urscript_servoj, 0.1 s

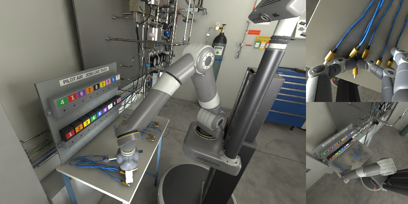R joints -57 26 -1 112 -29 54 104, 371 373 739, 13 -16 -98, 62 -76 20, 0, tips 0 -14 157, 30 94 176, 0 7 159, -30 98 174. Torso joints 561. Camera 97 750 1353, 36 -82 -45, -90 -43 6
servoj([-1.0019, 0.4608, -0.0197, 1.9487, -0.5074, 0.9458, 1.8081])
rq_move(255)
set_thumb([0.000, -0.014, 0.157])
set_index([0.030, 0.094, 0.176])
set_middle([0.000, 0.007, 0.159])
set_ring([-0.030, 0.098, 0.174])
set_torso([0.561])

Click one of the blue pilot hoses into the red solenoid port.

set_thumb([0.000, -0.006, 0.153])
set_middle([0.000, -0.006, 0.151])
set_ring([-0.030, 0.094, 0.176])
